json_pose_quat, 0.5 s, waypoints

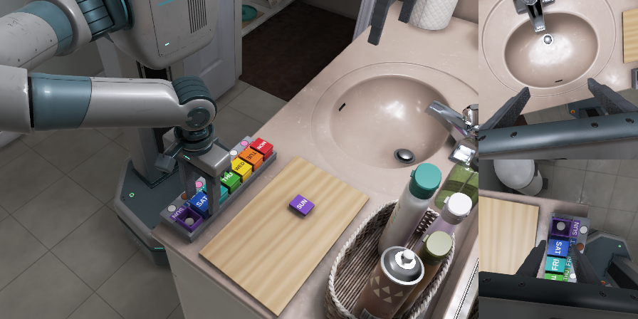R 496 -283 58, 0 0 -100, -100 -10 0, 54. L 550 282 243, 0 0 -100, 0 -100 0, 128. Camera 899 -579 726, -47 48 -74, 71 70 0
{"right": {"position": [0.496, -0.283, 0.058], "rotation": [0.001, 0.742, -0.671, 0.001], "gripper": 0.054}, "left": {"position": [0.550, 0.282, 0.243], "rotation": [0.001, -1.000, -0.001, 0.001], "gripper": 0.128}}

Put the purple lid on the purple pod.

{"right": {"position": [0.550, -0.223, 0.087], "rotation": [0.001, 0.735, -0.678, 0.000]}, "left": {"rotation": [0.001, -1.000, -0.001, 0.000]}}
